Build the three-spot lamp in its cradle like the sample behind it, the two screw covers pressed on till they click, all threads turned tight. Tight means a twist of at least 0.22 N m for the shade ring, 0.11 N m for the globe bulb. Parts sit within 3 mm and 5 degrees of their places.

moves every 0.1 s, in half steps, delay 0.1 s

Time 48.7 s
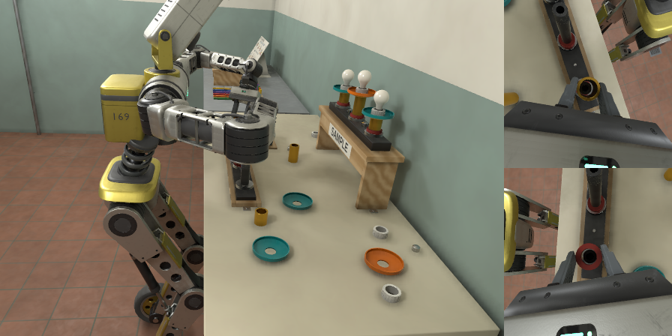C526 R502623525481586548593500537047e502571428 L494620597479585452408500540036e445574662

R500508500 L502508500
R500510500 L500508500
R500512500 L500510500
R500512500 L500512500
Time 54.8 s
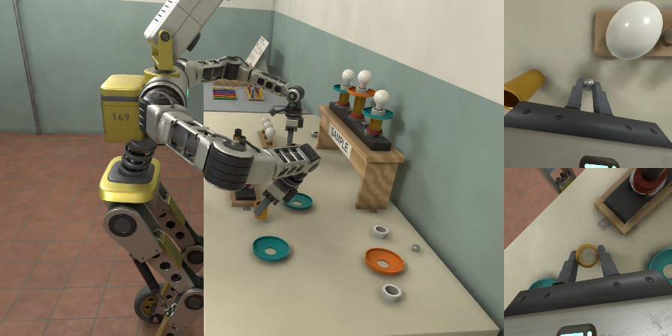C526 R514644485454586522542500591037e493582420 L548649620500600500511500599019e482579645

R477420580500528500500 L421472441500454500500
R474426590502532500500 L410482432500448502500
R471432596502534500500 L406486427500444502500
R473436598500536502500 L404488425500444502500e483490511
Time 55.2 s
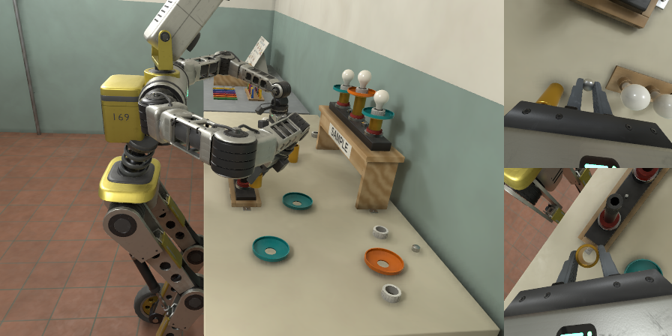C526 R509627502459586531561500580037e496576422 L531643607500600500476500597019e475575650

R473450594500534502500 L404488425498444500500e490490505
R476468586502532500500e531474535 L406490427498444500500e496492500
R482494563502524500500e522482526 L410494430498446502500
R489514535500514500500e514496517 L418500434500450502500
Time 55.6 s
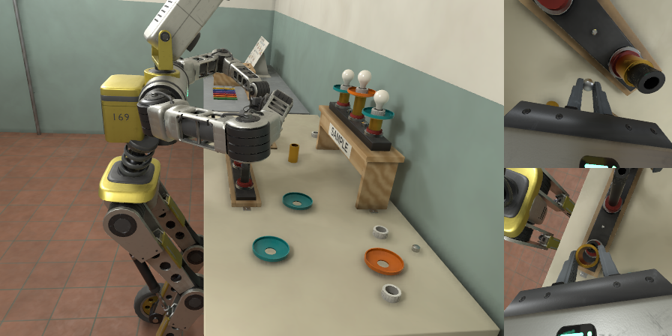C526 R503618523468586540579500562037e503569430 L508641589501600500436501577019e473573651

R497516516 L438510450500462502500
R500506504500502500500 L461516468498476502500
L481512486
hold
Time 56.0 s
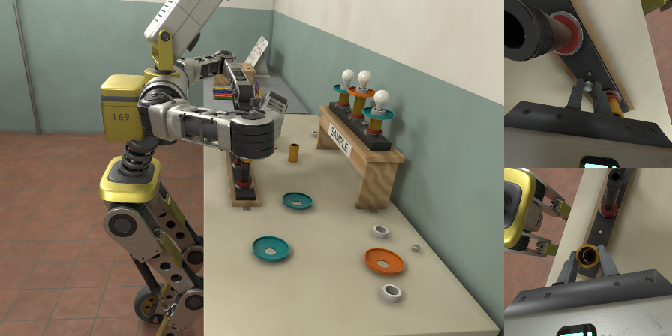C526 R502620525469586541580500560037e505570432 L499643582500600499422500563019e476574649

hold
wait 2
R500504500 L495504493
R500506500 L491508487
R500508500 L493508489502500500500
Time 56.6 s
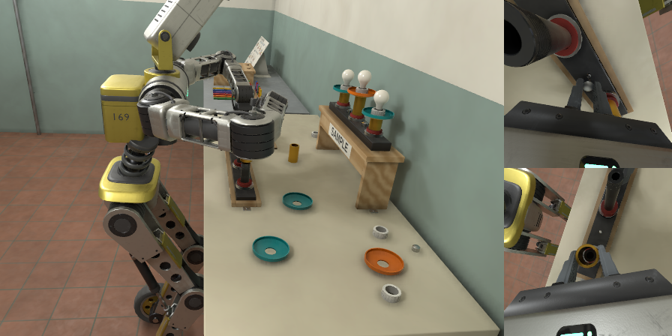C526 R502620525469586541580500560037e504570432 L498643581500600499422500563019e477575649

R500508502 L496508496
R500512502 L498512500
R500512500 L500516500
R500508500 L502512500
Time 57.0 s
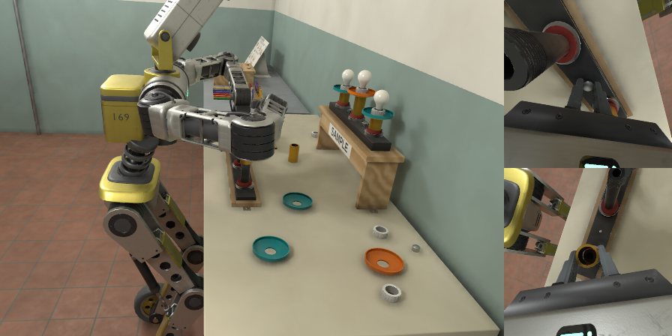C526 R502622525469586541580500560037e505571432 L497645580500600500422500563019e478576648

hold
hold
R500518500 L500500502500500500514
R500536500
